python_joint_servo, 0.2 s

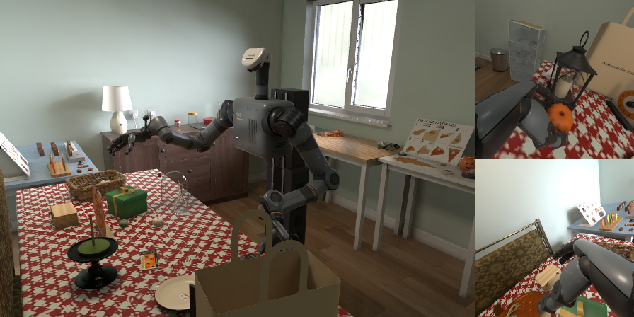R joints 11 46 -15 122 6 -68 116, 634 -287 308, 69 43 -58, 53 -85 0, 84, tips 17 -4 124, 28 96 125, 6 97 124, -17 97 121. L joints -34 18 3 119 -32 -64 145, 367 520 91, 73 23 -64, 39 -91 12, 35, tips 16 -10 124, 26 -79 125, 6 -44 63, -13 -42 57. Torso joints 666. Base. Camera 993 1343 715, -50 -82 -27, -85 52 1
right.servo_j([0.192, 0.802, -0.253, 2.124, 0.104, -1.179, 2.025])
right.gripper.move(0.084)
right.move_thumb(0.017, -0.004, 0.124)
right.move_index(0.028, 0.096, 0.125)
right.move_middle(0.006, 0.097, 0.124)
right.move_ring(-0.017, 0.097, 0.121)
left.servo_j([-0.601, 0.322, 0.057, 2.076, -0.558, -1.113, 2.525])
left.gripper.move(0.035)
left.move_thumb(0.016, -0.010, 0.124)
left.move_index(0.026, -0.079, 0.125)
left.move_middle(0.006, -0.044, 0.063)
left.move_ring(-0.013, -0.042, 0.057)
torso.move(0.666)
base.move(0.000, 0.000, 0.000)

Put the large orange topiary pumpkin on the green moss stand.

right.servo_j([0.191, 0.802, -0.253, 2.123, 0.104, -1.178, 2.025])
right.move_thumb(0.017, -0.003, 0.124)
left.servo_j([-0.587, 0.411, 0.072, 2.172, -0.421, -1.116, 2.392])
left.gripper.move(0.020)
left.move_thumb(0.018, -0.023, 0.123)
left.move_index(0.025, -0.065, 0.123)
left.move_ring(-0.013, -0.041, 0.057)
